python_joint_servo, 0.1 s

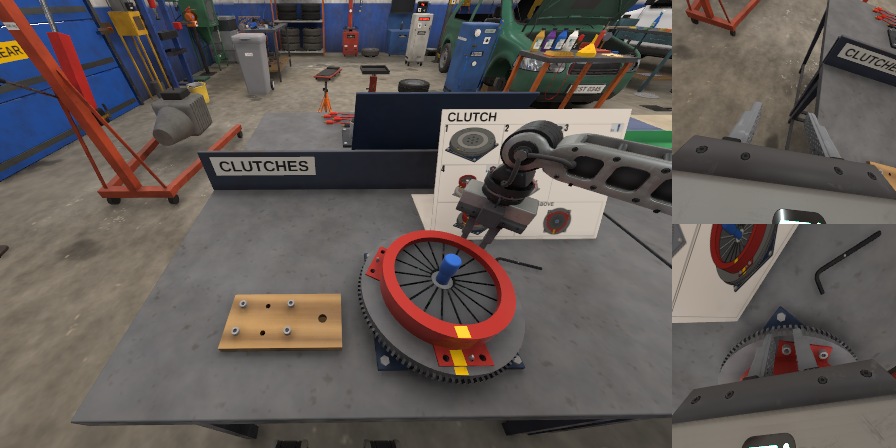R joints 84 58 -89 101 -93 87 80, 447 -287 75, -1 0 -100, -61 -79 0, 26. L joints 111 123 -91 120 -93 60 2, 344 531 228, 76 6 -64, 8 -100 0, 60. Torso joints 422. Base. Head 0 44. Camera 122 0 439, 72 0 -70, 0 -100 0
right.servo_j([1.471, 1.020, -1.546, 1.755, -1.630, 1.525, 1.393])
right.gripper.move(0.026)
left.servo_j([1.936, 2.139, -1.587, 2.092, -1.626, 1.051, 0.037])
left.gripper.move(0.060)
torso.move(0.422)
base.move(0.000, 0.000, 0.000)
head.move(0.000, 0.769)

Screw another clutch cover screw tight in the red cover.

right.servo_j([1.470, 1.024, -1.546, 1.769, -1.631, 1.525, 1.408])
base.move(0.000, 0.000, -0.001)
head.move(0.002, 0.769)
